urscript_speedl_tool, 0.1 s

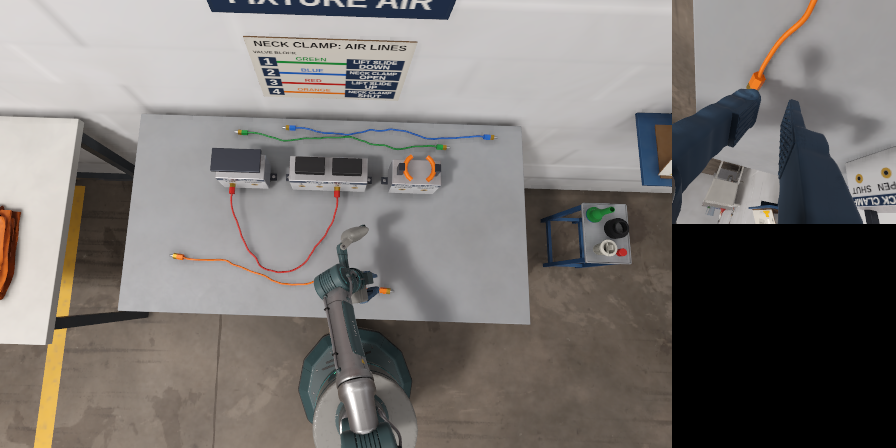R 111 1222 42, 45 89 8, -16 0 99, 24. Base. Camera 1310, 0 99 17, 100 0 0

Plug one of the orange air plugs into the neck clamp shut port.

speedl(in_tool([-0.013, -0.061, 0.071, 0.20, 0.01, 0.47]), a=5)
rq_move(186)
set_base([0.000, 0.000, 0.00])
